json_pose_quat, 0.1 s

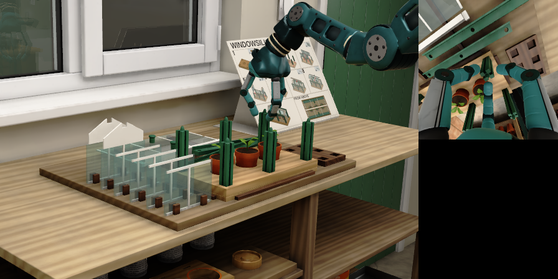R 462 -446 1038, 3 -10 -99, -98 17 -5, 34, tips 0 -26 152, 22 13 152, -22 13 152. Base. Camera 534 1150 1380, 4 -97 -25, -100 -5 3
{"arm": {"position": [0.462, -0.446, 1.038], "rotation": [0.021, 0.641, -0.766, 0.047], "gripper": 0.034, "thumb": [0.000, -0.026, 0.152], "index": [0.022, 0.013, 0.152], "middle": [-0.022, 0.013, 0.152]}, "base": [0.000, 0.000, 0.000]}

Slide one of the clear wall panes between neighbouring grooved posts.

{"arm": {"position": [0.465, -0.434, 1.063], "rotation": [0.012, 0.648, -0.760, 0.045], "gripper": 0.035, "thumb": [0.000, -0.025, 0.152]}}
